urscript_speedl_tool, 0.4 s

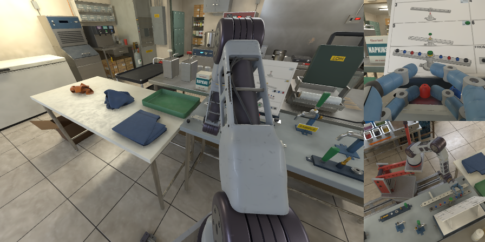R 252 408 727, 42 0 91, 91 0 -42, 17, tips 18 -17 147, 18 16 147, -18 15 147, -18 -14 146. Base. Head -31 37. Camera 1388, 0 60 80, 100 0 0

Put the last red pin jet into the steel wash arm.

speedl(in_tool([0.000, 0.000, 0.000, 0.00, 0.00, 0.00]), a=5)
rq_move(190)
set_thumb([0.000, -0.009, 0.000])
set_index([0.000, 0.009, 0.000])
set_middle([0.000, 0.024, 0.000])
set_ring([0.000, -0.025, 0.001])
set_base([0.000, 0.000, 0.000])
set_head([0.00, 0.00])
